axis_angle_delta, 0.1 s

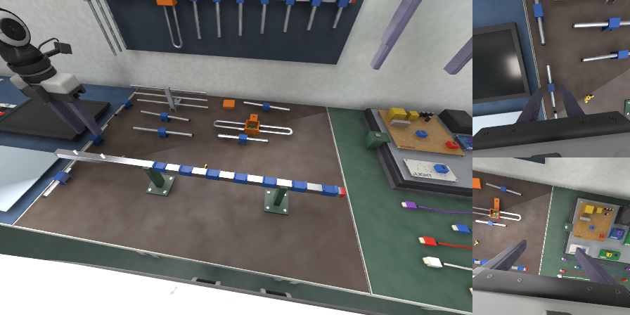R 550 -285 273, 0 0 -100, 0 -100 0, 128. L 482 509 60, 0 0 -100, -2 -100 0, 47. Base. Head 8 52. Camera 145 10 434, 61 9 -78, 14 -99 0

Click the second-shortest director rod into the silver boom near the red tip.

right position: 0.0 0.0 0.0
left position: 0.0 0.0 -1.2; rotation: 0.02 0.97 0.24 0.2; gripper: 3.3
base: 0.0 0.0 0.0
